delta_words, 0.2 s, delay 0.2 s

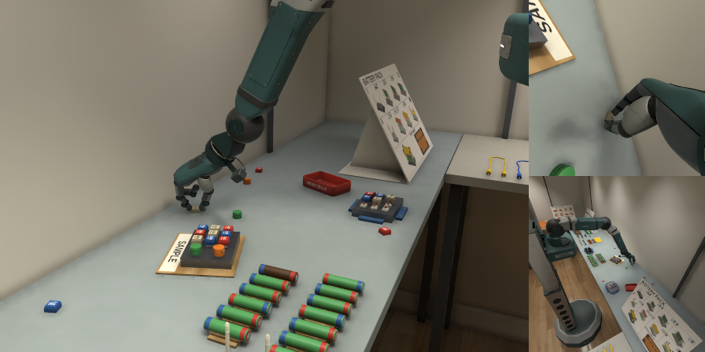R -148 409 1028, 1 93 37, -100 0 2, 5, tips 15 33 125, 15 61 126, 7 43 74. Base. Camera 426, 0 31 95, 100 -1 0

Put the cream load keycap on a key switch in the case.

R up 4 tipaway 0 close 5t500503499i500497499m500500498 B500500500
